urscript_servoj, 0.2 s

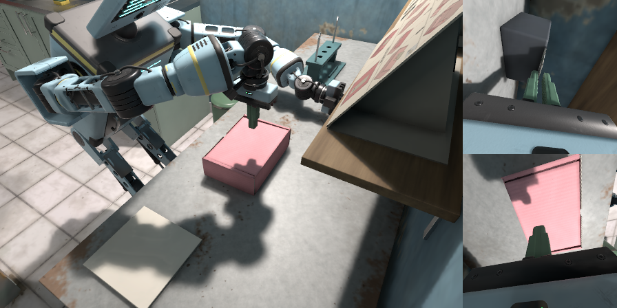R joints 138 3 -86 49 99 -103 -43, 625 -44 166, 0 -1 -100, -100 0 0, 0. L joints 116 38 -101 65 -23 -26 30, 840 315 78, 100 -5 -6, 6 1 100, 10. Torso joints 319. Camera 940 -627 657, -41 61 -67, 85 53 -3
servoj([2.4062, 0.0584, -1.5091, 0.8549, 1.7197, -1.8049, -0.7486]) # right
rq_move(255) # right
servoj([2.0262, 0.6658, -1.7572, 1.1336, -0.4047, -0.4620, 0.5195]) # left
rq_move(233) # left
set_torso([0.319])

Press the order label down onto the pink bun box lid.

rq_move(253) # right
rq_move(232) # left
